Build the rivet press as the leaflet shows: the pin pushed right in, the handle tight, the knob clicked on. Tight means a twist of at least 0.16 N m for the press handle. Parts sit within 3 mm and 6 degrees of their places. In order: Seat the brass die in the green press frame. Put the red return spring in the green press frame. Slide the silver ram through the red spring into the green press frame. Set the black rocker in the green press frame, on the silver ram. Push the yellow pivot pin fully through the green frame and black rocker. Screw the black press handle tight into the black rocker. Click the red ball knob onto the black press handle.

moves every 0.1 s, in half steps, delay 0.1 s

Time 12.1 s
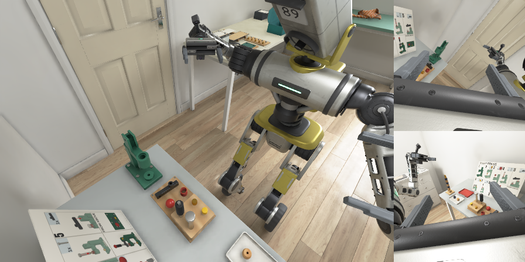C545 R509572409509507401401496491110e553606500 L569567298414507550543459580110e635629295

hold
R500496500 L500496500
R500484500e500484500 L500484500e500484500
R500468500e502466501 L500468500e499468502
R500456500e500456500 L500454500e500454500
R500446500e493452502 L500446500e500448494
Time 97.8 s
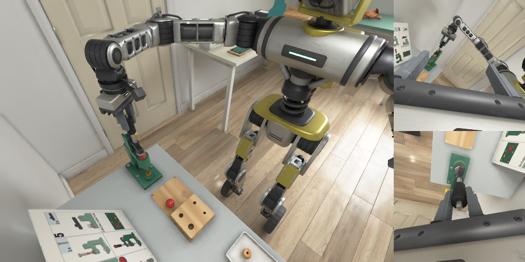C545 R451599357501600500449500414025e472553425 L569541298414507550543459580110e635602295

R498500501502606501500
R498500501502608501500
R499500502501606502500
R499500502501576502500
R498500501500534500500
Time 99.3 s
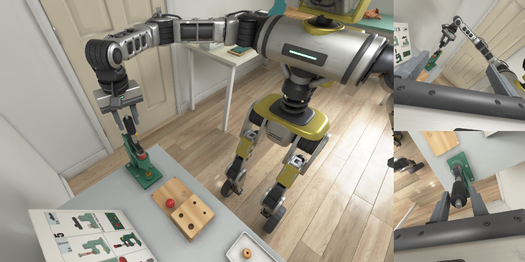C545 R451599357500600500420500440036e472553425 L569541298414507550543459580110e635602295

R500500500500394500500
R500500500500394500500
R500500500500394500500
R500500500500394500500
R500500500500394500500e501494498
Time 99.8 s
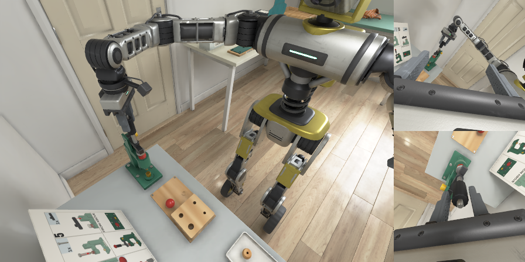C545 R451599357500600500504500400036e472553425 L569541298414507550543459580110e635602295

R500500500500392500500
R500498500500394500500
R500500500500394500500
R500502500500394500500
R500500500502394501500e501494498
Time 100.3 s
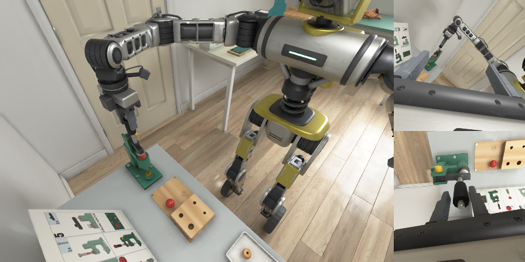C545 R451599357500600500590500456036e472554425 L569541298414507550543459580110e635602295

R500500500500394500500
R500500500500394500500
R500502500500394500500
R500500500500392500500
R500500500500392500500e501494502
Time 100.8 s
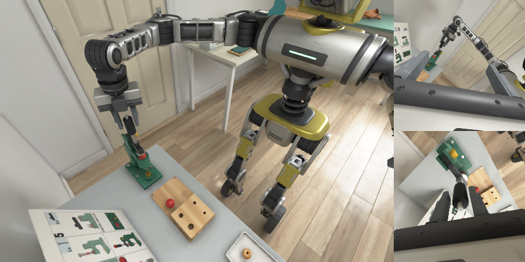C545 R451599357500600500591500541036e472553425 L569541298414507550543459580110e635602295

R500500500500394500500
R500498500500394500500
R500500500500394500500
R500500500500394500500
R500500500500394500500e500496500
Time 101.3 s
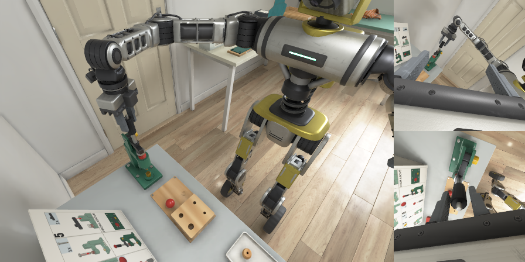C545 R451599357500600500518500598036e472553425 L569541298414507550543459580110e635602295

R500500500500394500500
R500500500498394499500
R500500500498394499500
R500500500500424500500
R500500500500466500500
